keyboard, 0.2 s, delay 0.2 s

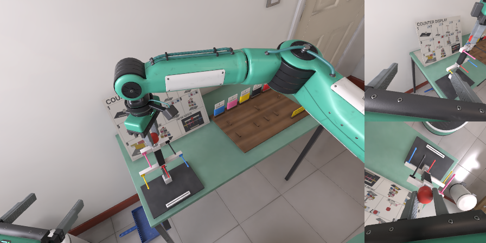R -136 438 344, 0 100 0, -34 0 -94, 29. L -342 415 154, 8 40 91, 99 9 -13, 110. Base. Camera 1515, -8 74 67, 99 11 0

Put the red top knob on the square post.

R> a4 f3 w1 x29
